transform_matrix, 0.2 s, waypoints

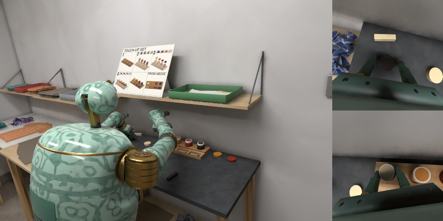R 694 129 55, 53 16 -83, 28 -96 0, 42. L 632 390 23, 56 -1 -83, -1 -100 0, 63. Base. Camera -309 -704 613, 74 61 -28, 61 -79 -9
right matrix: 0.798 0.279 0.534 0.694 0.231 -0.960 0.157 0.129 0.557 -0.003 -0.831 0.055; gripper: 0.042
left matrix: 0.828 -0.012 0.561 0.632 -0.008 -1.000 -0.009 0.390 0.561 0.003 -0.828 0.023; gripper: 0.063
base: 0.000 0.000 0.000

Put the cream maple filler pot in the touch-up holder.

right matrix: 0.799 0.267 0.538 0.695 0.220 -0.964 0.151 0.129 0.559 -0.003 -0.829 0.051; gripper: 0.033
left matrix: 0.828 -0.017 0.561 0.632 -0.013 -1.000 -0.011 0.390 0.561 0.001 -0.828 0.023
